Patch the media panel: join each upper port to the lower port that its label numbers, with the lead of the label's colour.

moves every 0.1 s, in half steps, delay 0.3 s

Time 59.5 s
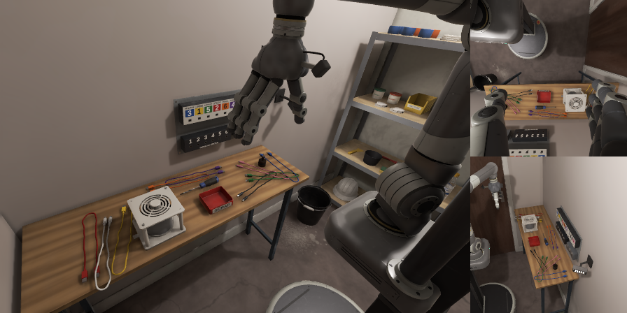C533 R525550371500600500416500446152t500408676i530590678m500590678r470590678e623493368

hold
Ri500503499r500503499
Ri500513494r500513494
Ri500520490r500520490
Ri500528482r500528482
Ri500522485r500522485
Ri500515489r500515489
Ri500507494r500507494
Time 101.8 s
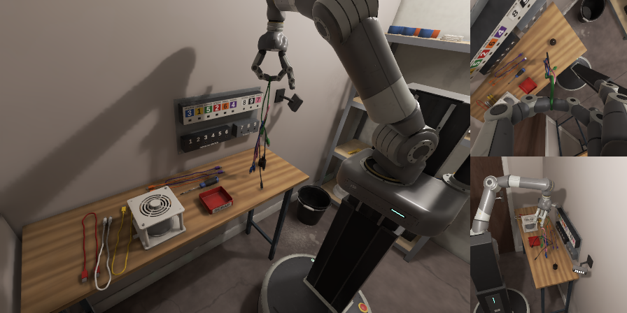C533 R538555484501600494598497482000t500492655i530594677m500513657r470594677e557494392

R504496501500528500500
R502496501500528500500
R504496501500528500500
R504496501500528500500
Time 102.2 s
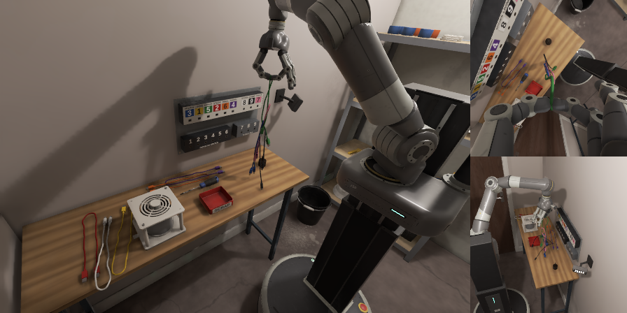C533 R539554485500600494592498461000t500492655i530594677m500513657r470594677e554496392

R504494501500526500500
R504496501498522499500
R502498501498512499500
R499498502500504500500
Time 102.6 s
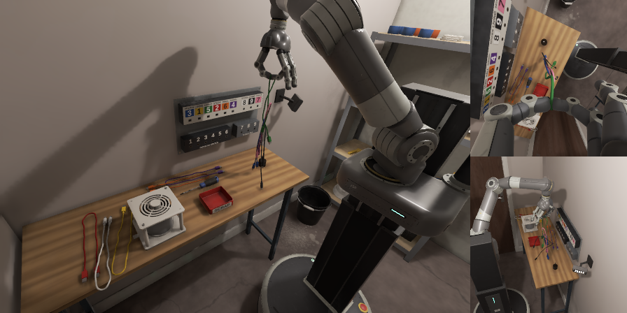C533 R539553485499600494581498441000t500492655i530594677m500513657r470594677e551499392

R500498500
hold
hold
hold
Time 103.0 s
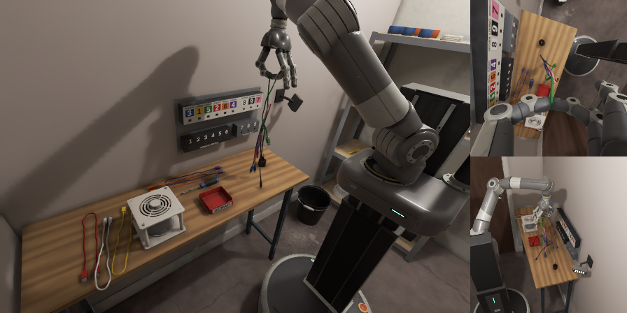C533 R539553485498600494576497435000t500492655i530594677m500513657r470594677e550501393

hold
R479494488
R468490482
R511504504
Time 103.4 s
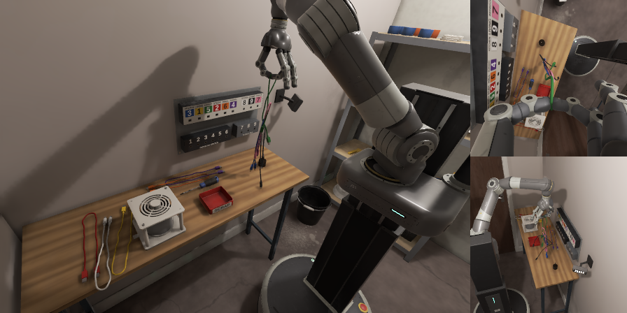C533 R539553485498600494576497435000t500492655i530594677m500513657r470594677e550501393

R556518527
R516502510
R456484480
R483496487
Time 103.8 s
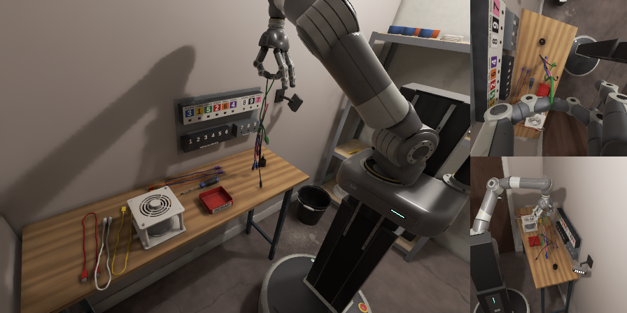C533 R539553485499600494576497435000t500492655i530594677m500513657r470594677e550501392

R542514518
R519502511
R462484482e492508486
R481496487
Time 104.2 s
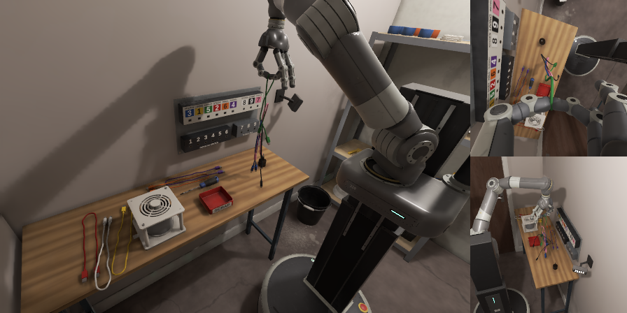C533 R539554484499600494576497435000t500492655i530594677m500513657r470594677e550501392

R538516518
R530508517
R481490489
R461488473
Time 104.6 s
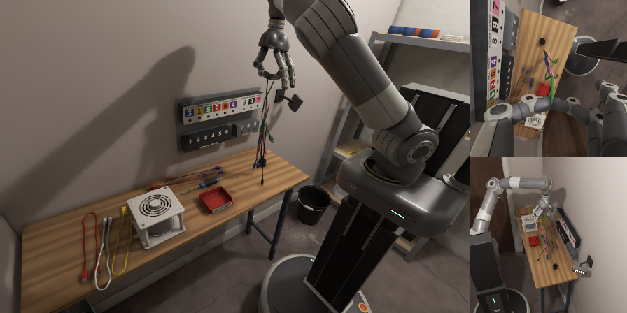C533 R539554484499600494576497435000t500492655i530594677m500513657r470594677e549501392

hold
hold
hold
hold
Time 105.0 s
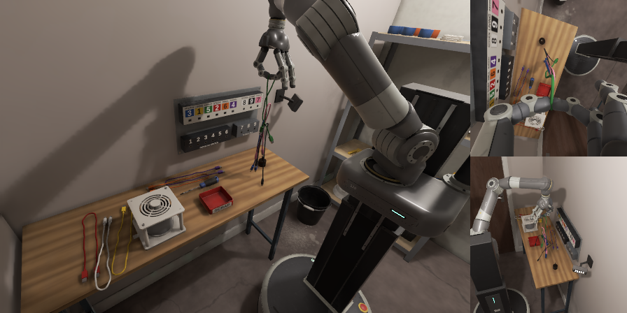C533 R537553483499600494576497435000t500492655i530594677m500513657r470594677e549501391

hold
R498498499
R500498500
R499500497
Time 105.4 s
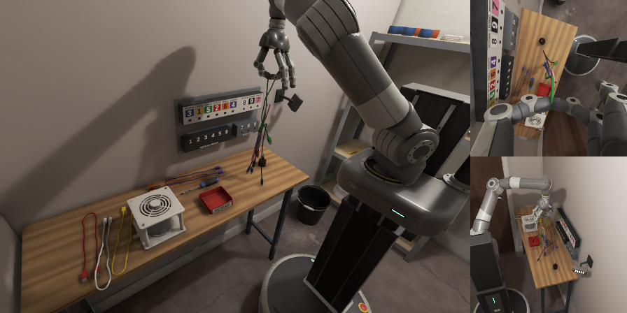C533 R537553484498600494576497435000t500492655i530594677m500513657r470594677e549501391

hold
hold
hold
hold
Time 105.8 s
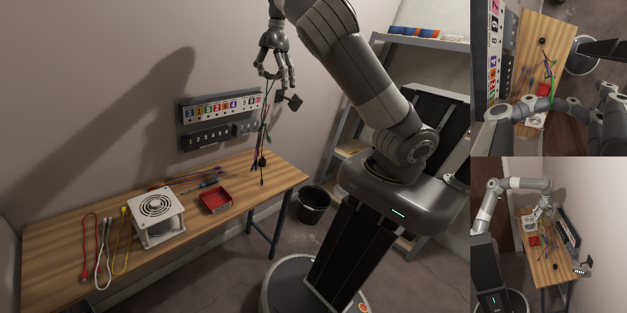C533 R537553483498600494576497435000t500492655i530594677m500513657r470594677e549501391

hold
hold
hold
hold
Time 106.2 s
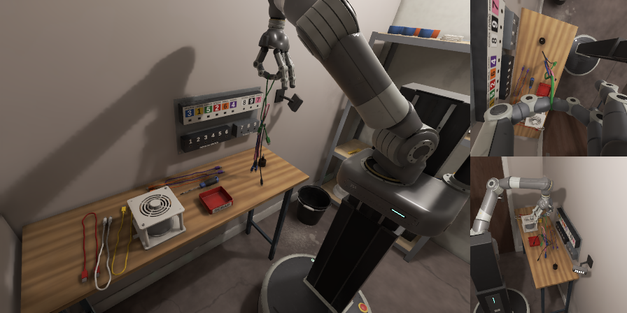C533 R537553483498600494576497435000t500492655i530594677m500513657r470594677e549501391

hold
hold
hold
hold
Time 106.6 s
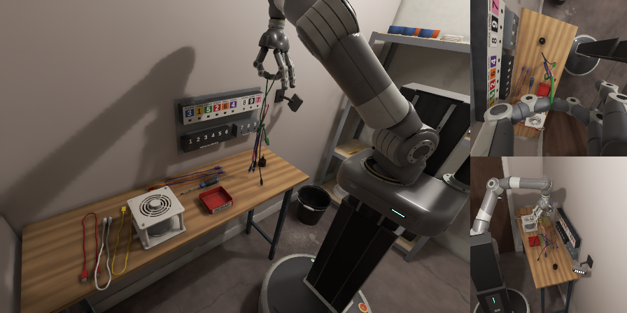C533 R537553483498600494576497435000t500492655i530594677m500513657r470594677e549501391

hold
hold
hold
hold
